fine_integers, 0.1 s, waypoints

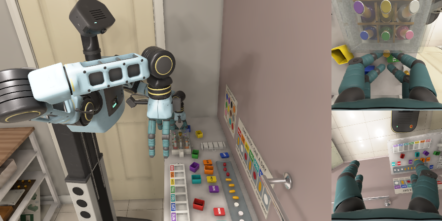R 364 -304 456, 0 0 -100, 0 100 0, 112, tips 19 -66 131, 19 66 131, -19 66 131, -19 -66 131. L 338 369 51, 0 0 -100, -99 -13 0, 16, tips 19 17 130, 19 -15 131, -19 -11 131, -19 9 131. Base. Camera 471 -841 831, -15 87 -46, 99 14 -5
36399,-30403,45605,-25,-31400,-13,11170,1856,-6587,13115,1857,6573,13120,-1857,6573,13120,-1857,-6572,13121,33782,36942,5144,-23654,20673,20,1637,1858,1713,13032,1857,-1545,13059,-1857,-1070,13092,-1857,853,13107,0,0,0

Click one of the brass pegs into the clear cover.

36432,-30393,45599,-26,-31407,-18,11170,1856,-6583,13117,1857,6567,13123,-1857,6567,13123,-1857,-6567,13123,33802,36960,5128,-23647,20680,24,1636,1858,1613,13032,1857,-1693,13061,-1857,-1670,13092,-1857,1553,13107,3,-74,-6
